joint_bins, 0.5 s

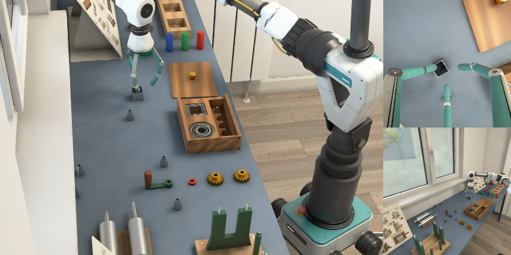R joints -32 103 51 89 -81 96 92, 520 -483 69, 0 1 -100, -13 99 1, 54, tips 0 -33 199, 29 17 200, -29 17 199. Torso joints 191. Base. Camera 1342 974 1287, -44 -62 -64, -83 56 3

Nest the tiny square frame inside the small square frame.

128 129 127 126 129 127 124 79 128 128 128 128 128 128 128 128 128 128 128 128 128
